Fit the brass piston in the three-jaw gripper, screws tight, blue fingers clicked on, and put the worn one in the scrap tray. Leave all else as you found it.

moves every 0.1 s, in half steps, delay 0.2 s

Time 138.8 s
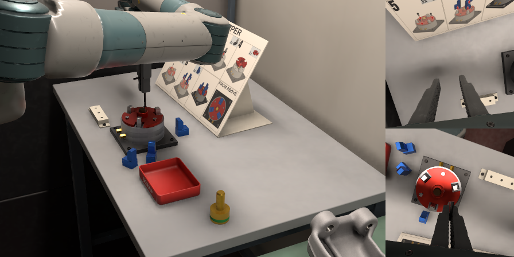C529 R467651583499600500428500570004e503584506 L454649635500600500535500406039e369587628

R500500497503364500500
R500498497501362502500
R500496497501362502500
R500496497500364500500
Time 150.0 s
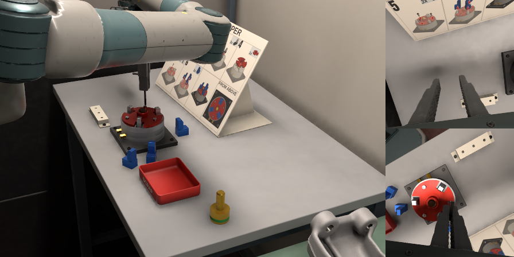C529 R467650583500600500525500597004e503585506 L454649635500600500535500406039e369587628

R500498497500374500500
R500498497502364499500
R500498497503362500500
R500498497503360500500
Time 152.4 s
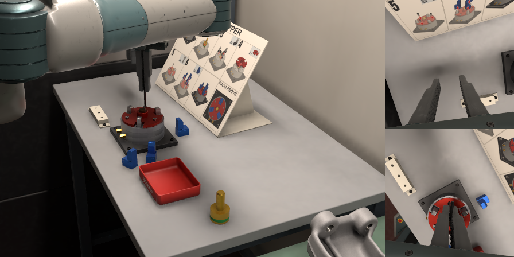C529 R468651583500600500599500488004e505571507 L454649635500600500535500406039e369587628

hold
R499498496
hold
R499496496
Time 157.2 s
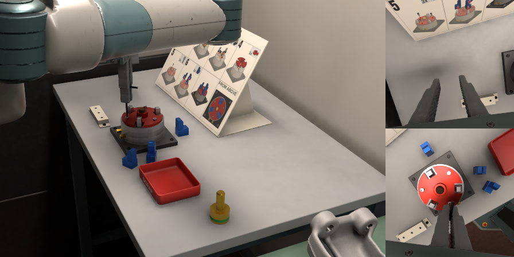C529 R456652568500600500493500400004e510573502 L454649635500600500535500406039e369587628

R500498497500364500500
R500498497500364500500
R500498497500364500500
R500498497502364499500
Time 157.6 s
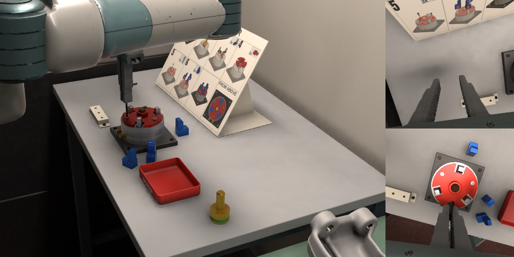C529 R456652568500600500562500422004e509571503 L454649635500600500535500406039e369587628

R500498497502364499500
R500498497502364499500
R500498497500364500500
R500498497500384500500
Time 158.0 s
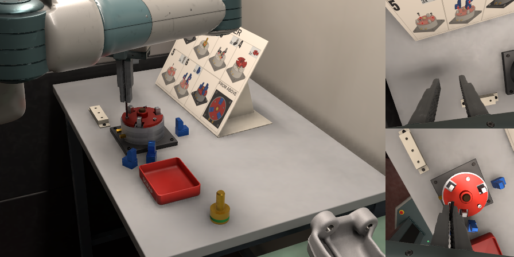C529 R456651568500600500600500504004e510569503 L454649635500600500535500407039e369587628

R500498497502428499500
hold
hold
hold
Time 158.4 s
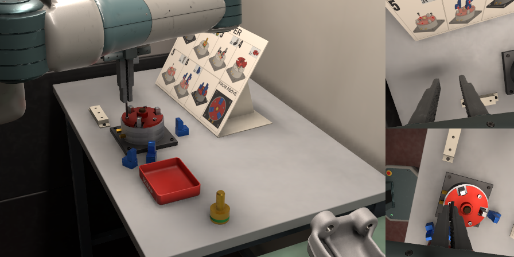C529 R456651568500600500584500554004e510568503 L454649635500600500535500407039e369587628

hold
R500492497499510498500
R500486497499526498500
R500486497499564498500
R498492497500600500500
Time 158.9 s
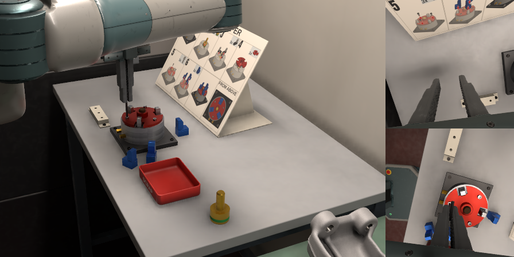C529 R457651568500600500587500549004e509568503 L454649635500600500535500406039e369587628

R498496497500624500500
R500498497500632500500
R500498497500634500500
R500498497500634500500
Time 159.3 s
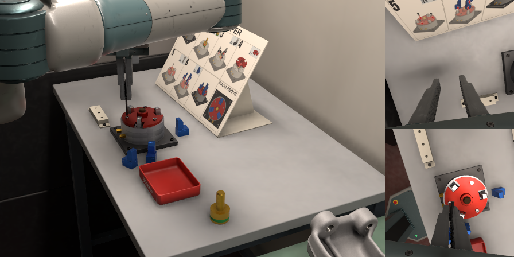C529 R456650568500600500600500493004e509568503 L454649635500600500535500406039e369587628

R499498496500634500500
R499498496500634500500
R499498496500634500500
R500498497500634500500
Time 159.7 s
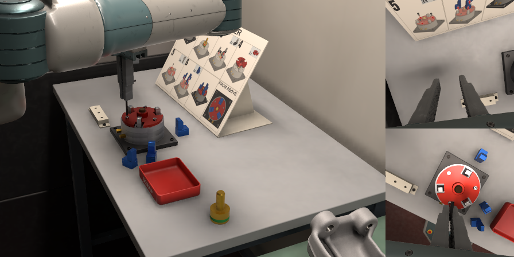C529 R456650568500600499554500416004e510570503 L454649635500600500535500406039e369587628

R499498496500634500500
R499498496500634500500
R499498496500634500500
R498498497499634498500
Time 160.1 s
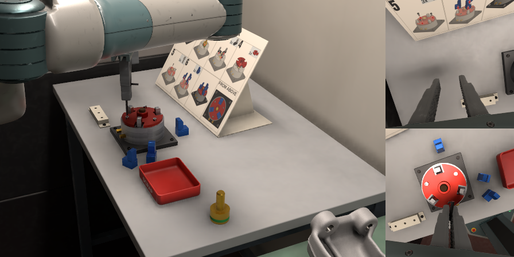C529 R457650568499600500474499403004e510572502 L454649635500600500535500406039e369587628

R499498498499634498500
R499498498500634497500
R499498496502634499500
R499498496502634499500
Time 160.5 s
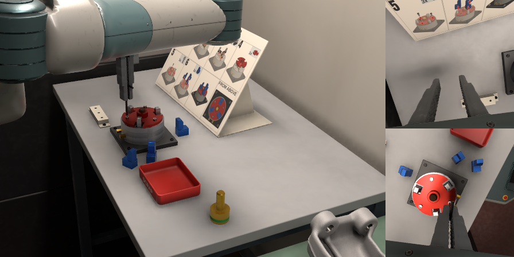C529 R456650568500600499411500454004e510574502 L454649635500600500535500406039e369587628

R499498496500634500500
R499498498500636500500
R498498497500636500500
R498498497500634500500
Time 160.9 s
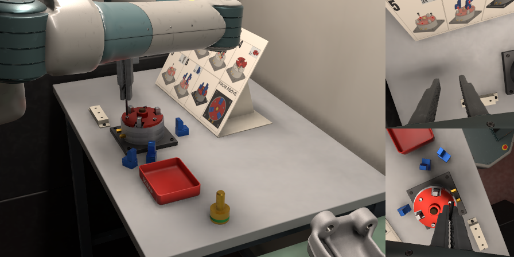C529 R456650568500600500406500534004e510578501 L454649635500600500535500407039e369587628

R499498498500634500500
R500498497500636500500
R500500497499634498500
R499504496499596498500
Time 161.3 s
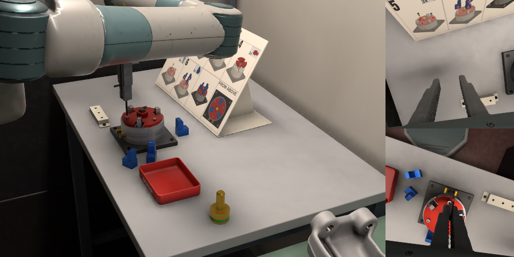C529 R456650568500600500463500593004e509581501 L454649635500600500535500406039e369587628

R499508498500546500500
R498508497500474500500
R499504496500416500500
R499500496500380500500
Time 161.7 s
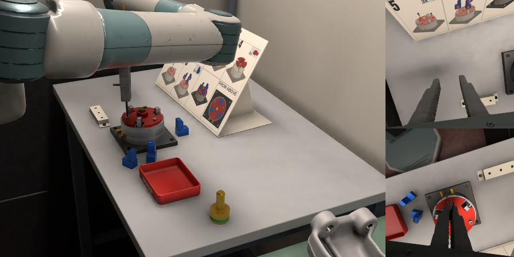C529 R456651568500600500497500600004e509584501 L454649635500600500535500406039e369587628

R500498497501366502500
R500498497501364502500
R500498497503364500500
R500498497502364499500
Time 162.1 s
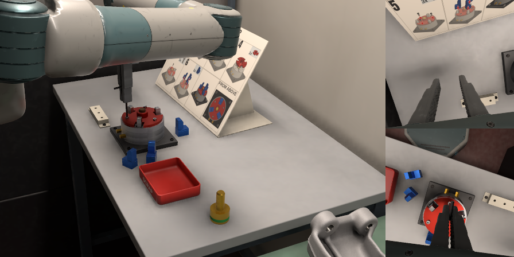C529 R456651568500600500428500569004e509580501 L454649635500600500535500406039e369587628

R500498497502364499500
R500498497500362500500
R500498497500362500500
R500498497500362500500
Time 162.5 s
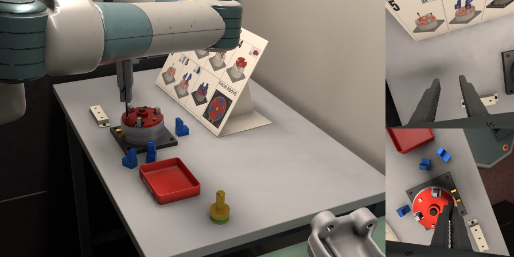C529 R456651567500600500400500503004e510577502 L454649635500600500535500406039e369587628

R500498497501364502500
R500498497501364502500
R500498497500364500500
R499498498500364500500
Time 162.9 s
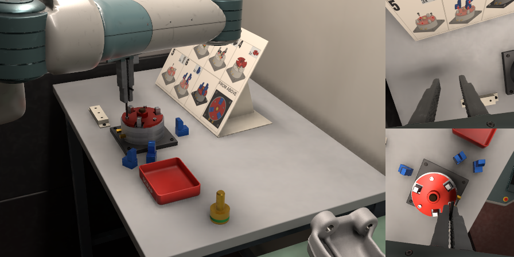C529 R456651568500600500440500420004e510574502 L454649635500600500535500407039e369587628

R499498498500364500500
R499498498500362500500
R500498497500362500500
R500498497500362500500
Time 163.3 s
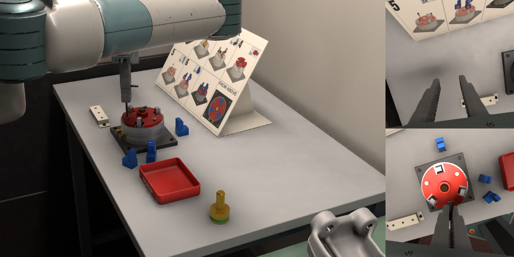C529 R456651568500600500520500402004e510571503 L454649635500600500535500406039e369587628

R500498497500364500500
R499498498500364500500
R499498498502364499500
R500498497502364499500
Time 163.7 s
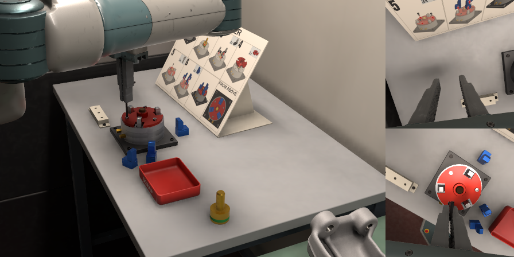C529 R456651568500600499586500450004e509569503 L454649635500600500535500406039e369587628

R500498497500362500500
R500498497500364500500
R500498497500396500500
R500498497502442499500
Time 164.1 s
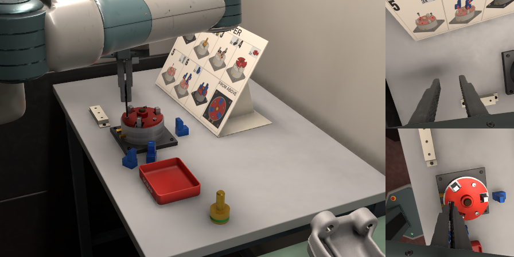C529 R456651568500600500598500521004e509568503 L454649635500600500535500406039e369587628

hold
hold
hold
hold
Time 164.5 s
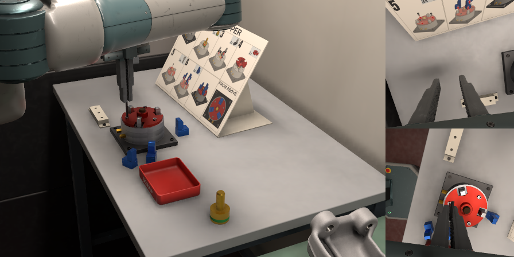C529 R456651568500600500584500554004e509567504 L454649635500600500535500406039e369587628

hold
hold
R499500498
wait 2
R500494497500510500500
R500490497500526500500
R500488497500564500500
R499492496500600500500
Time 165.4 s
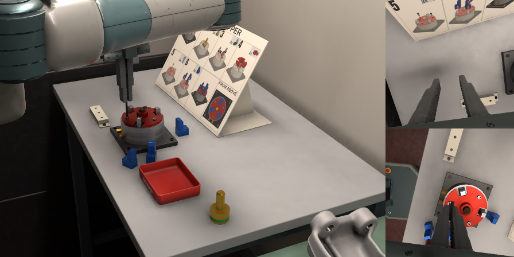C529 R456651568500600500586500551004e509567504 L454649635500600500535500406039e369587628

R499496496500624500500
R499498496500632500500
R500498497500634500500
R500498497500634500500
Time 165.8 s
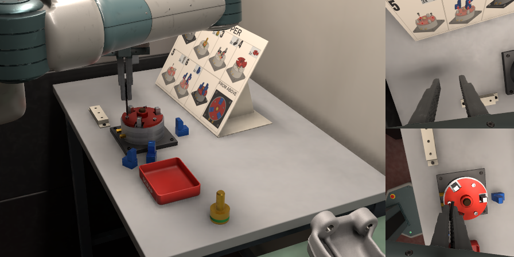C529 R456650568500600500600500504004e509567503 L454649635500600500535500406039e369587628

R500498497500634500500
R498498497502634499500
R498498497502634499500
R498498497500634500500
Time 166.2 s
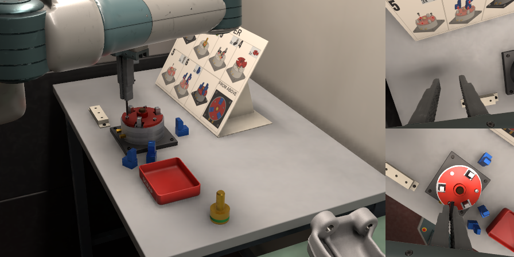C529 R457650568500600499562500422004e510569503 L454649635500600500535500407039e369587628

R499498496500634500500
R499498496500634500500
R499498496500634500500
R499498496500634500500
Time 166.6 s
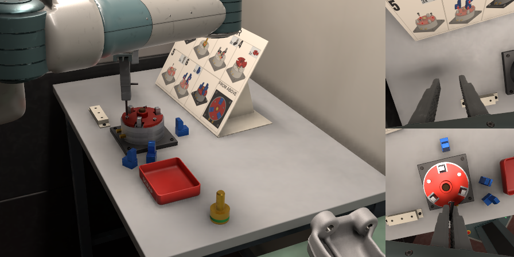C529 R456650568500600500495500400004e510571503 L454649635500600500535500406039e369587628

R500498497500634500500
R500498497502634499500
R499498498502636499500
R498498497500636500500e497508502
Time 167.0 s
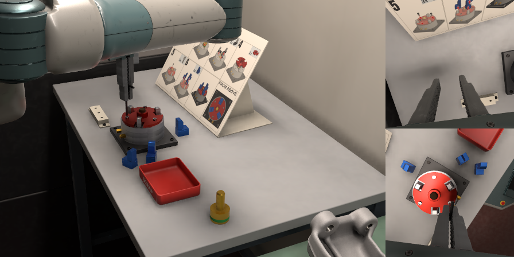C529 R456650568499600500417499445004e510574502 L454649635500600500535500406039e369587628

R498498497500634500500
R498498497500634500500
R498498497500634500500
R500498497500634500500
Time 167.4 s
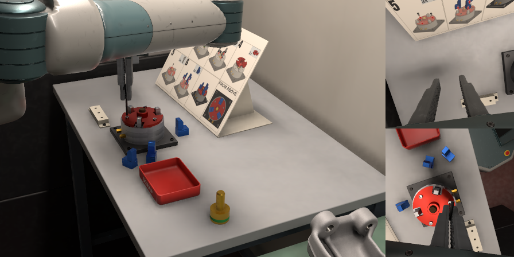C529 R456650568500600500401500514004e510575502 L454649635500600500535500406039e369587628

R500498497499634498500
R500498497499636498500
R498498497500634500500
R499504498500596500500
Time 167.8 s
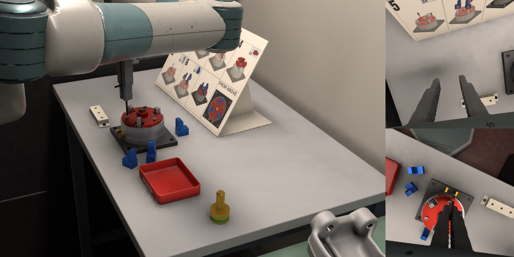C529 R456650568500600500453500588004e509579502 L454649635500600500535500406039e369587628

R500510497500546500500
R499508496500474500500
R499504496500416500500
R499502496500380500500
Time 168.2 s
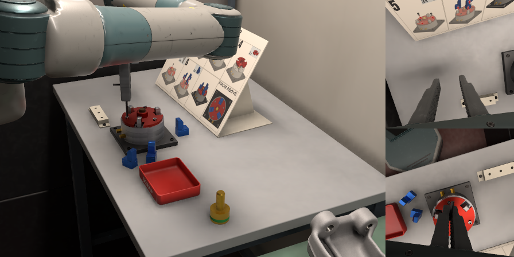C529 R456651568500600500501500600004e509581501 L454649635500600500535500406039e369587628

R499502496500366500500
R499500496500362500500
R500500497500362500500
R500502497500362500500
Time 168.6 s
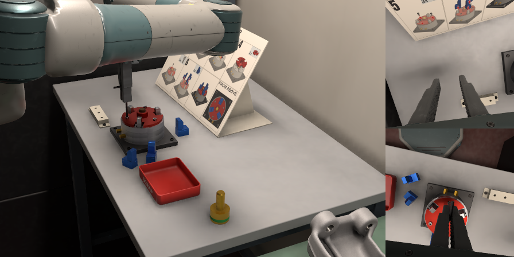C529 R456651568500600500436500577004e509578502 L454649635500600500535500407039e369587628

R500502497500362500500
R500502497500362500500
R502502496500362500500
R502500496501362502500
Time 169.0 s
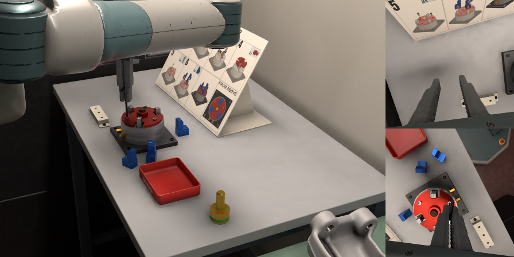C529 R456651568500600500400500503004e510575502 L454649635500600500535500406039e369587628

R502500496501362502500
R500500497500362500500
R499498498502362499500
R499498498502364499500
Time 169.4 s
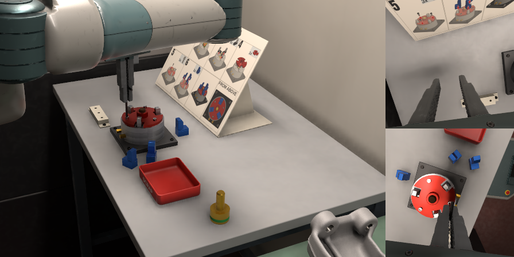C529 R457651568499600500432499427004e510572502 L454649635500600500535500407039e369587628

R499498498500364500500
R499498498500364500500
R500498497500362500500
R500498497501362502500
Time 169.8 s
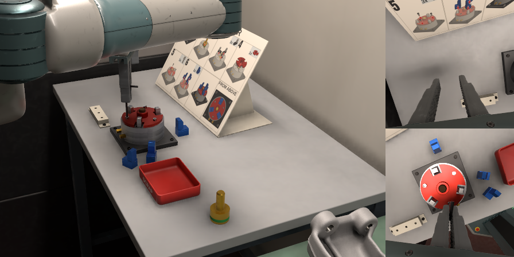C529 R456651568500600500509500400004e509570503 L454649635500600500535500406039e369587628

R500498497500362500500
R500498497500364500500
R499498498502364499500
R499498498502364499500
